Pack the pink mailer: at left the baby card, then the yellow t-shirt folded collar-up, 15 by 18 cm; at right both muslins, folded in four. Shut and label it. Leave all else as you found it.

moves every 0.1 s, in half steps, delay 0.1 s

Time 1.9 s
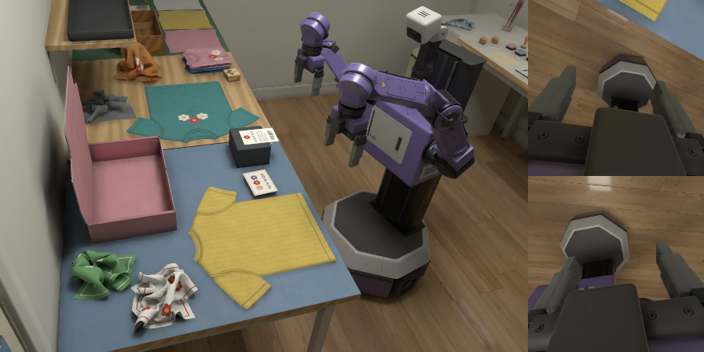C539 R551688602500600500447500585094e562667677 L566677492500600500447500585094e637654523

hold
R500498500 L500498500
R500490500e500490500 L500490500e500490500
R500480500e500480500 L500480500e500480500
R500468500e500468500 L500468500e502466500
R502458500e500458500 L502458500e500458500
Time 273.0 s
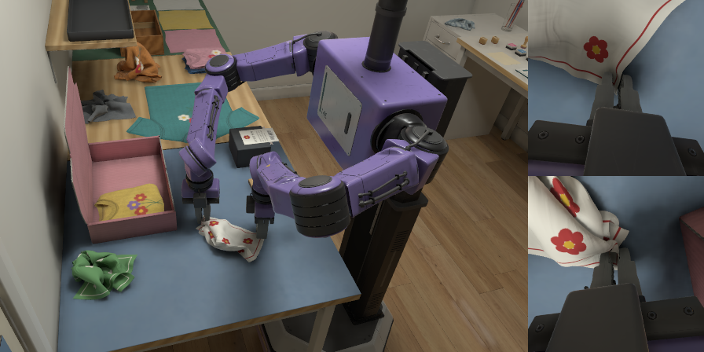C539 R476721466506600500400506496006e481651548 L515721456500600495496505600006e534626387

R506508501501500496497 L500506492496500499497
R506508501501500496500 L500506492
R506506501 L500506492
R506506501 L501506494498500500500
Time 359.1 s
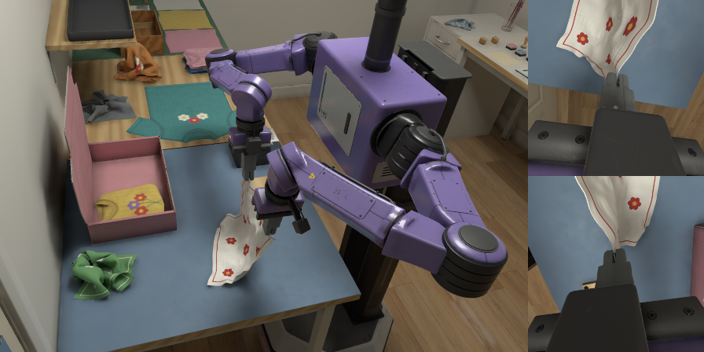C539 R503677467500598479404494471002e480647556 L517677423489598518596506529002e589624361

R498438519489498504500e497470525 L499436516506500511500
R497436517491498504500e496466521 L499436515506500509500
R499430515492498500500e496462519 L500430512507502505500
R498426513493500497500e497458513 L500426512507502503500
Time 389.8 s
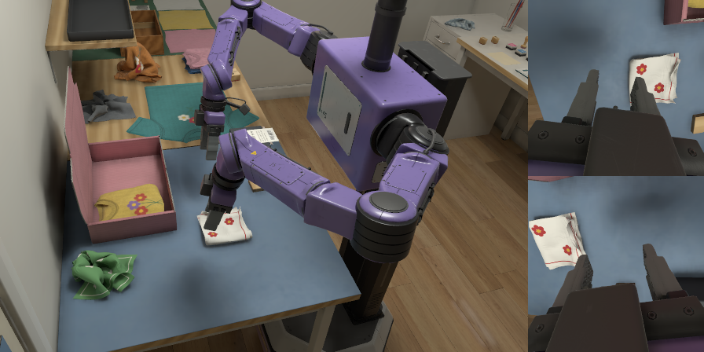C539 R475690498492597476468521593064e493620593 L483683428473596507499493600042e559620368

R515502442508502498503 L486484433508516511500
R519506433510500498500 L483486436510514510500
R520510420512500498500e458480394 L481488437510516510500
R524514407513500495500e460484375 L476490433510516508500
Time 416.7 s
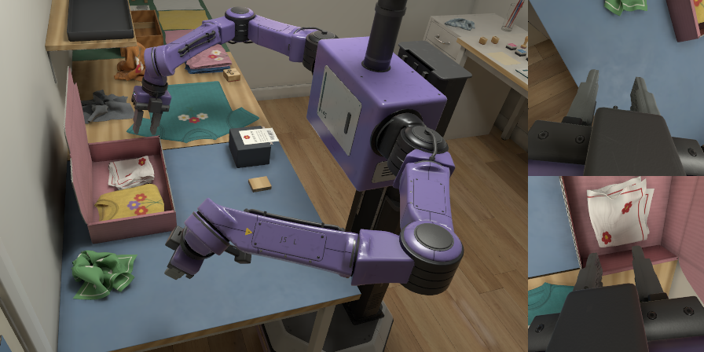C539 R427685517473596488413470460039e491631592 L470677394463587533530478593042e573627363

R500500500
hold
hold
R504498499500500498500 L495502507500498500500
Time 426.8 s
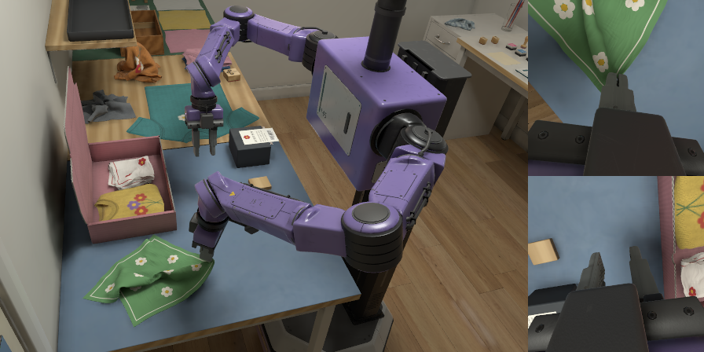C539 R473685494503597475405495471033e490629590 L485705421490599508529496596001e557625369

L570500494503508493500
L576500495501508494500
L581500496501508494500e561508477
L582500493501508494500
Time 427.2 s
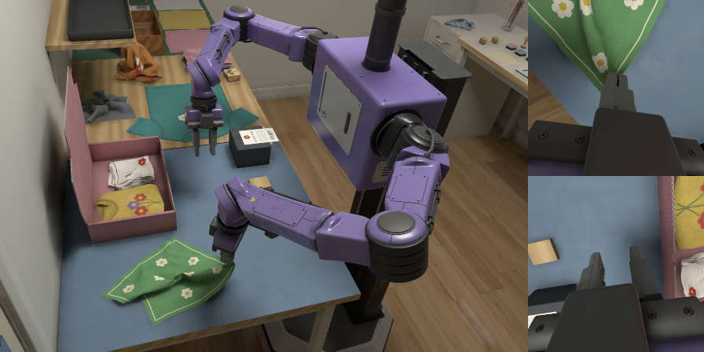C539 R473685494503597475405495471033e490629590 L498705419494599509533493594001e566625365

L583502495503506495500
L579502496503506495500
L575500497503506495500
L565500497501506496500
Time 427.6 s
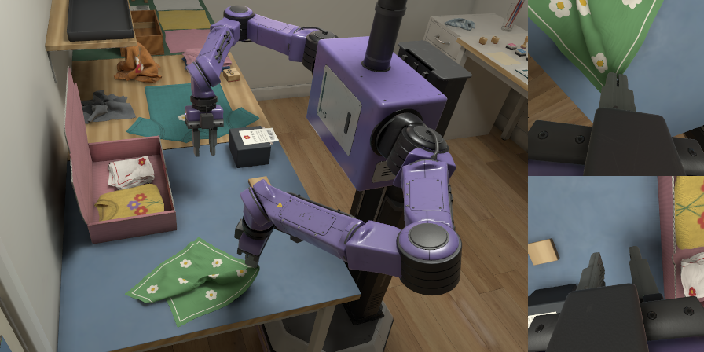C539 R473685494503597475405495471033e490629590 L512705418496599511537491593001e579627362

L556500497
L540500498
L529500500502502498500
hold
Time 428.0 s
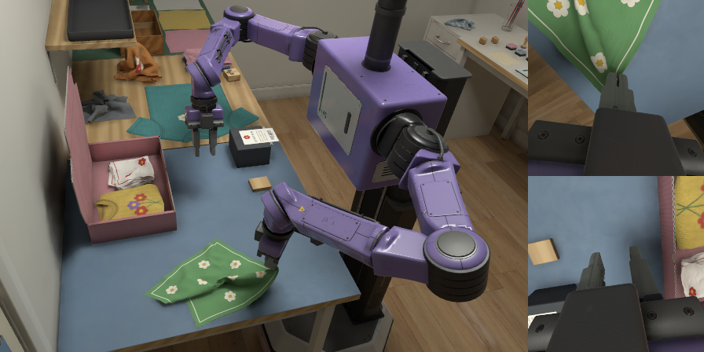C539 R473685494503597475405495471033e490629590 L522705418498599511539490592001e587628361

L506500501
L500500500500500498500
hold
hold
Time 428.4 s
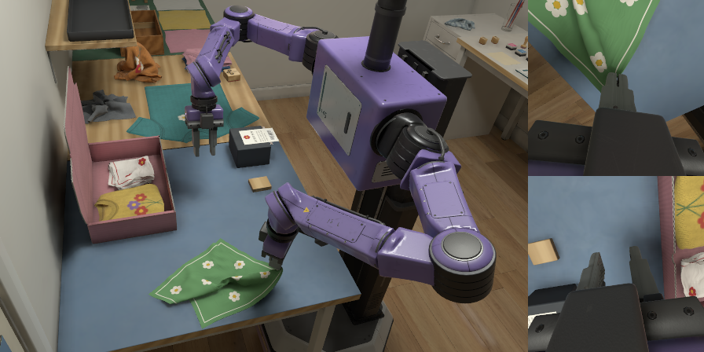C539 R473685494502597475405495471033e490629590 L523705418499599512539489591001e587628361

hold
R504502491502498500500
R510506480504496499500
R516514460506490499500
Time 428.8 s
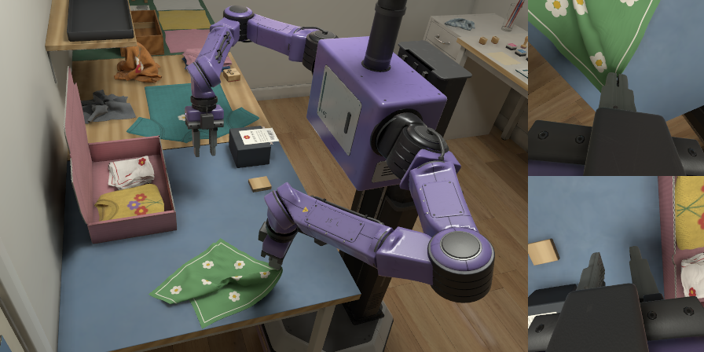C539 R474686493503597476405495470033e489629589 L523705418499599512539490591001e587628361

R523520444510486498500
R530526428512482500500e460506414
R535530419512478500500
R536532417513476502500
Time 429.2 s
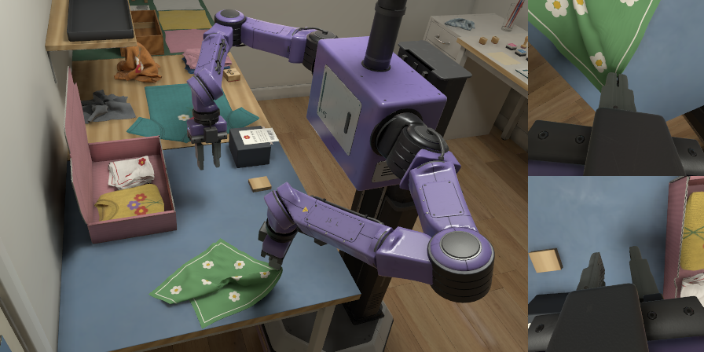C539 R479690481506598483409498460033e482630574 L523705418499599512539490591001e586628361

R534532417511476502500
R531534424511476504500e483512399
R530536427509476506500e491518404
R530540427510474508500e497520405
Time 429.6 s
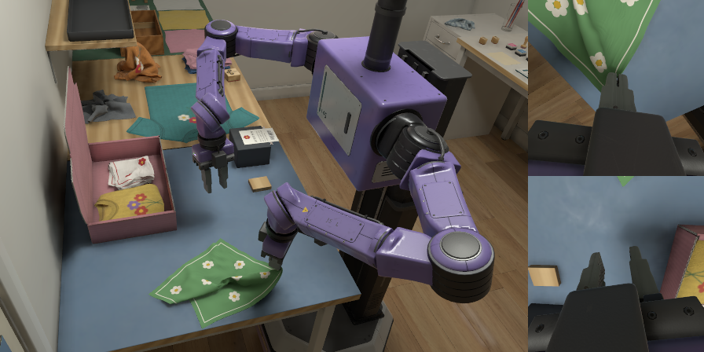C539 R484696467506599491416501446033e478631555 L523705418499599512539490591001e587629361

R531544424508472509500e503518397
R530546427508470509500e510524400
R529544433508472509500e515522411 L502500500
R524536446506476507500e516520427
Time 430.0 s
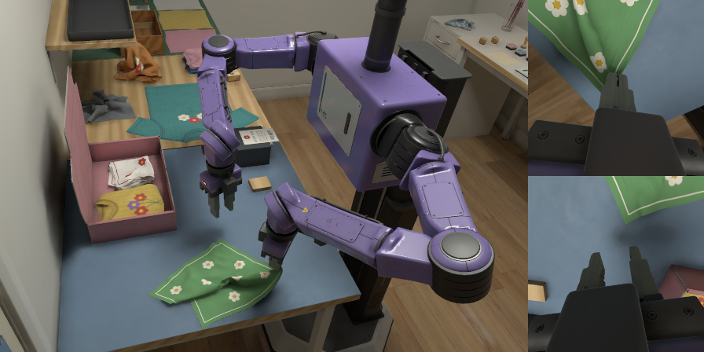C539 R490704454503600498427501432033e480635538 L523705418499599512539490591001e587628361

R515526462503482505500e513516452
R508514480
R503506493500496502500
hold
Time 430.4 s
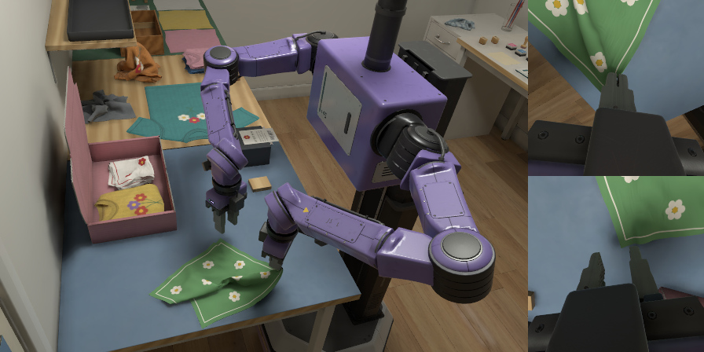C539 R492708449500600500432500426033e481637531 L523705418499599512539490591001e587628361

hold
hold
R497530496496492503500
R496560493495484503500
R498572492495484503500e507546496
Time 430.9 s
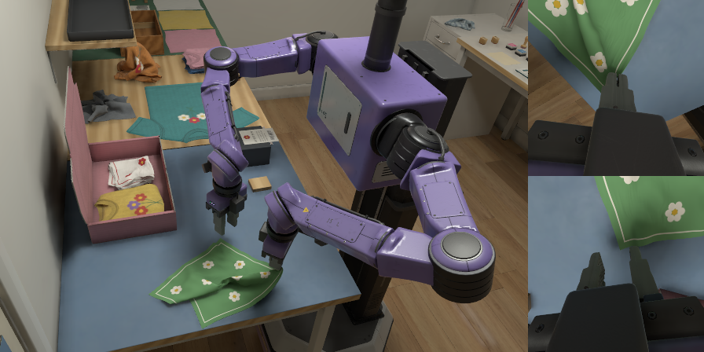C539 R491712448499600499436498424033e482640531 L523705418499599512539490591001e587628361

R499560494496488503500e508542498
R500540498
R500526500
R502514500
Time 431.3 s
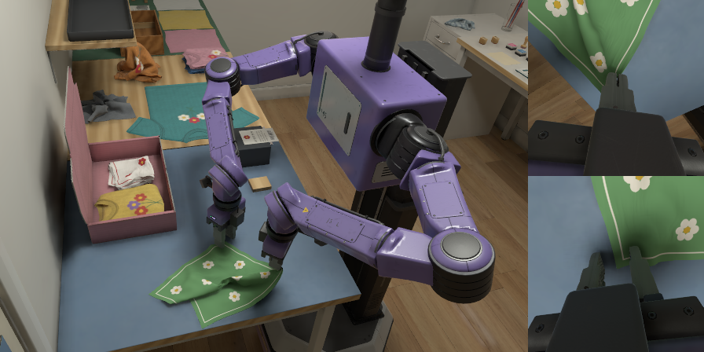C539 R491721448498600497440496420033e483645530 L523705418499599512539490591001e587628361

R502508500
hold
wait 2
R502506500500500500494
R500506498
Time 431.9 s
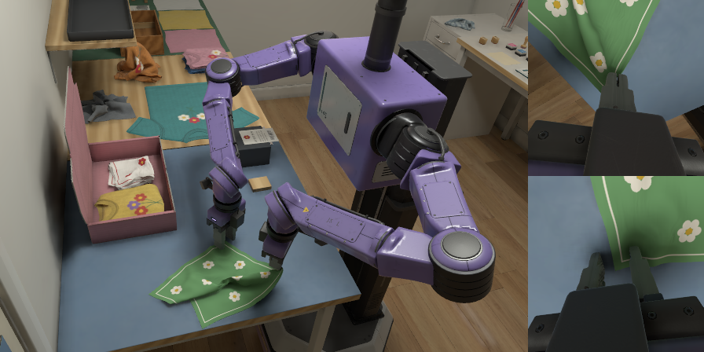C539 R491721448498600497440496420034e483646530 L523705418499599512539490591001e587628361

R499506496498500500492
R497506495
R497506495498500500496
R495506495
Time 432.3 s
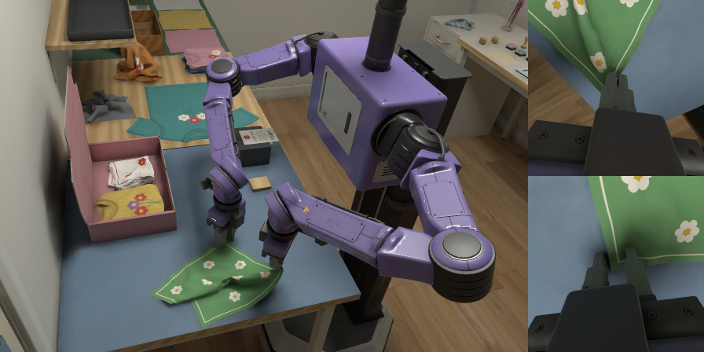C539 R491721447497600496440496420021e483646530 L523705418499599512539490591001e587628361

R495506495498500500494
R494506493
R495506495498500502495
R495506495498500502500
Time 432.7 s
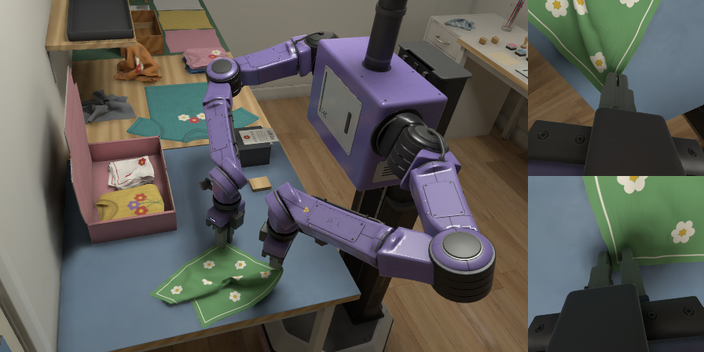C539 R490721446497600495440494420011e483646529 L523705418499599512539490591001e587628361

R497506496496500503497
R495506497
R495506497496500503497
R495506495496500503500
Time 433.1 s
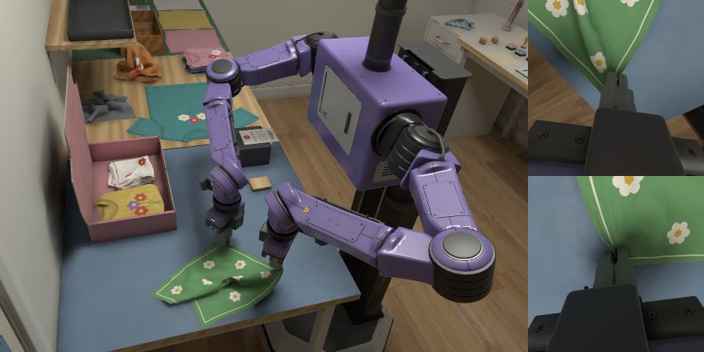C539 R490721446495600494440492420002e483646530 L523705418499599512539490591001e587628361

R495506495496502503505
R497506496498502500500
R498506498500500500495
R498506498500500500500
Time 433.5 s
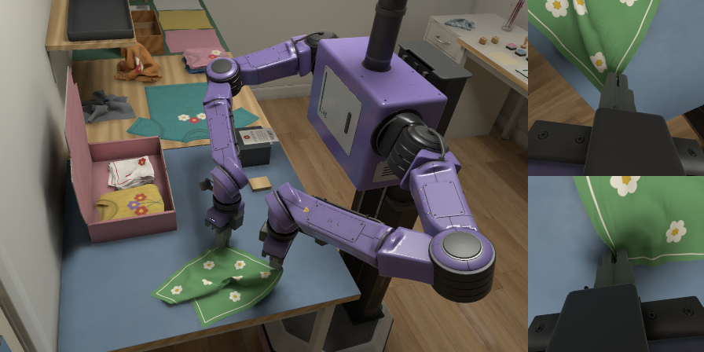C539 R489721445494599492440490421004e483646530 L523705418499599512539490591001e587628361

hold
hold
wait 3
R500500502502502498500
R500494502504504497500e500502502
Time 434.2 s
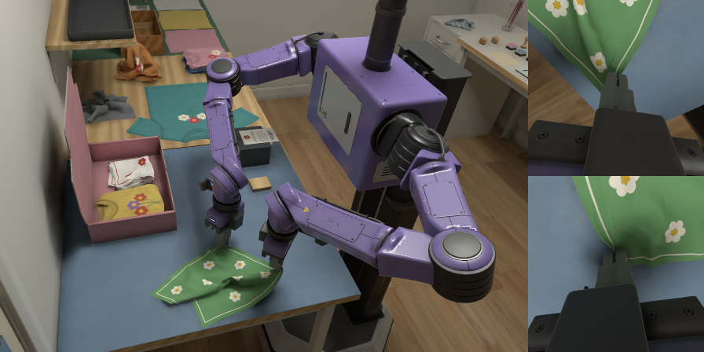C539 R489721445494599492440490420002e483645530 L523705418499599512539490591001e587628361

R500482502505506495500
R501470504507508494500
R501464506509508494500
R501464506509508494500
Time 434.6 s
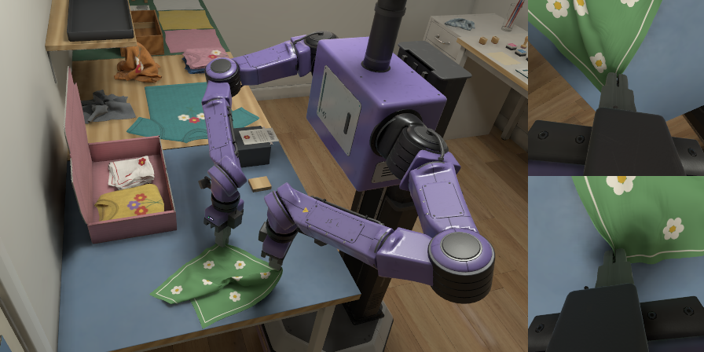C539 R489718445497600495437494422002e483643529 L523705418499599512539489591001e587628361

R501470504507506494500
R500478502505506495500
hold
hold
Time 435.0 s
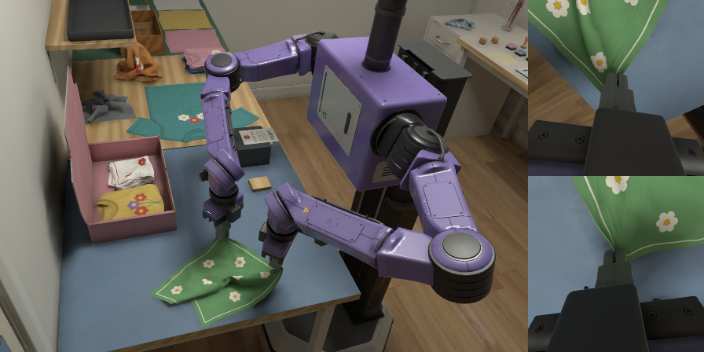C539 R489713446500600499434499425002e482640528 L523705418499599512539489591001e587628361

hold
hold
R503492504500502500500 L500496500500504502500
R504484509500506498500 L498488500500508502500
R507468515498510498500e491488526 L498478502501514504500
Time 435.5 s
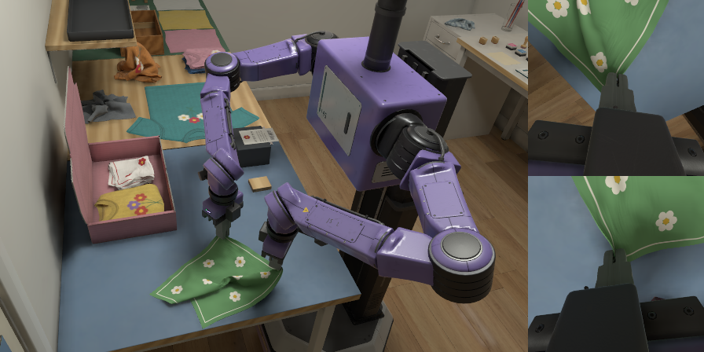C539 R490712446500600499433500426002e482639529 L523705418499599512540490591001e587628361

R508458521495514497500 L497470505501520504500
R512446528493518495500 L497462505501526504500
R513438532493522495500 L495454505501530506500
R513432534493522495500e488464549 L495450505501532506500
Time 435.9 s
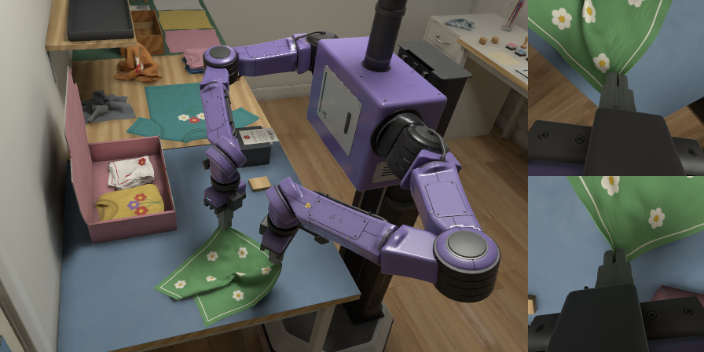C539 R491704450502600496427498432002e480635536 L522699418498599512552490585001e589627361

R515430536493522495500 L495448507502532508500
R515434536491522496500 L495450507502532508500
R515438534491520496500 L493452507502530508500
R515442532491518496500 L493454507502530508500e508500498
